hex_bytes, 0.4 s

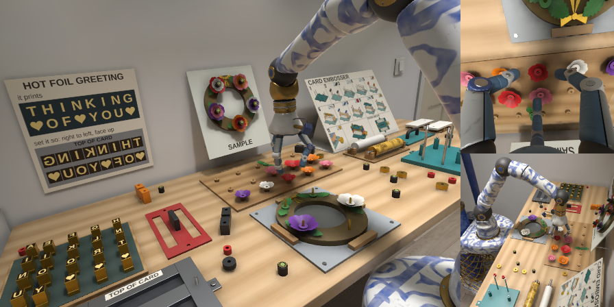R 137 278 685, 2 100 -2, -99 2 10, 66, tips 0 -41 147, 35 21 147, -35 20 147. Base. Camera 344, -3 32 95, 100 9 0

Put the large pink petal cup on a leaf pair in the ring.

62197F8127F7809816892800800800800800800800800800800800800
